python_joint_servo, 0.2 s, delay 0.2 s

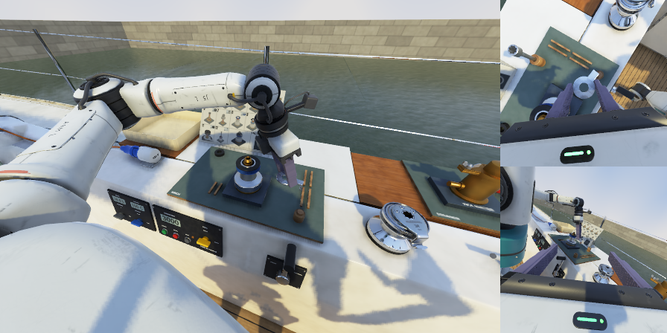R joints -33 30 69 129 -40 88 -64, 258 -301 275, 49 87 -7, 86 -46 21, 128. L joints 98 48 -87 110 -90 79 26, 491 148 166, 27 -21 -94, -61 -79 0, 54. Torso joints 306. Base. Head 33 40. Camera 141 46 494, 64 41 -65, 54 -84 0
right.servo_j([-0.581, 0.527, 1.207, 2.247, -0.703, 1.533, -1.122])
right.gripper.move(0.128)
left.servo_j([1.709, 0.837, -1.518, 1.927, -1.574, 1.372, 0.447])
left.gripper.move(0.054)
torso.move(0.306)
base.move(0.000, 0.000, 0.000)
head.move(0.574, 0.705)

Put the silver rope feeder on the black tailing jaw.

right.servo_j([-0.581, 0.526, 1.206, 2.247, -0.704, 1.533, -1.123])
left.servo_j([1.770, 0.990, -1.443, 1.837, -1.456, 1.488, 0.212])
left.gripper.move(0.050)
head.move(0.572, 0.705)
